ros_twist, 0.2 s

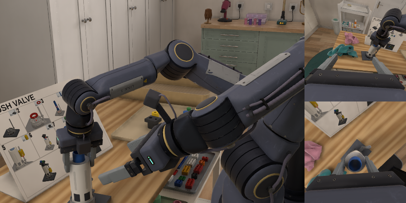R 521 177 153, 21 -18 -96, -65 -76 0, 57. L 296 357 302, 85 -5 -52, -1 -100 8, 110. Base. Camera -20 947 670, 36 -87 -35, -92 -38 -1

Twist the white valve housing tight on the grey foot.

right_twist: {linear: {x: 0.000, y: 0.000, z: 0.000}, angular: {x: 0.00, y: 0.00, z: -0.02}}
right_gripper: {position: 0.046}
left_twist: {linear: {x: 0.000, y: 0.000, z: 0.000}, angular: {x: 0.00, y: 0.00, z: 0.00}}
left_gripper: {position: 0.110}
cmd_vel: {linear: {x: 0.000, y: 0.000}, angular: {z: 0.00}}
